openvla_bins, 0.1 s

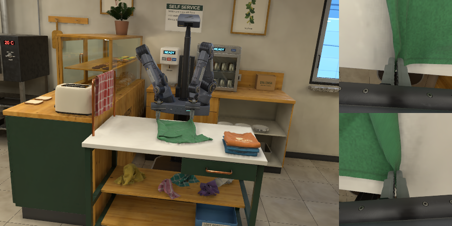R -89 42 2276, -6 96 27, -99 -2 -14, 3. L 168 35 2257, -6 96 27, -99 -8 8, 4. Base. Camera 1452, 6 -96 -27

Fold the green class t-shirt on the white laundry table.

128 128 128 128 128 128 0 124 126 128 128 127 128 0 128 128 128
